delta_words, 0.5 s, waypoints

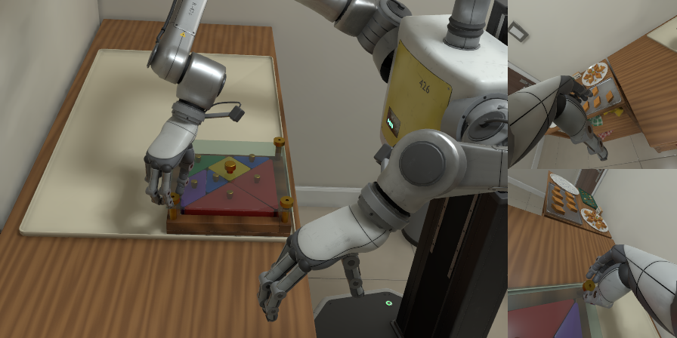R -114 715 931, -1 100 0, -56 -1 -83, 25, tips 15 30 134, 26 72 136, 7 72 135, -11 44 71. L 112 577 556, 0 100 0, 97 0 24, 104, tips 9 10 133, 25 -112 135, 6 -113 135, -11 -113 131. Base. Camera 810, 3 57 82, 100 -6 0

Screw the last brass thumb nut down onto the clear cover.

R down 3 away 1 cw 1 close 22t502524492i498488497m499489496r500500497 L right 0 tipaway 0 B500500500
